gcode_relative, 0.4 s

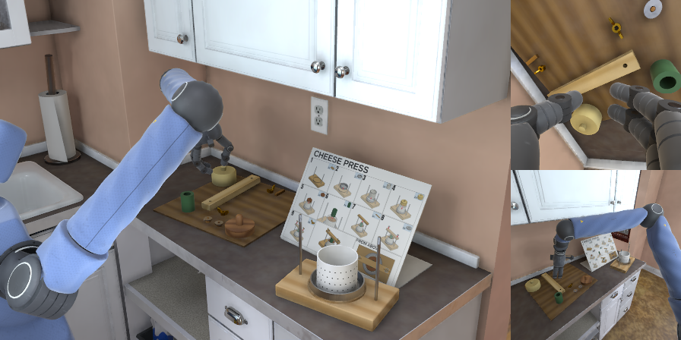R 802 -12 1083, 35 9 -93, -83 49 -26, 33, tips 0 -29 177, 15 27 178, -15 27 178. Base. Camera -359 -1448 1826, 63 67 -39, 72 -69 -3

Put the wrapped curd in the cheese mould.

G91 G1 X64.6 Y67.7 Z-27.9 A-0.4 B-0.8 C-0.8 S32.9
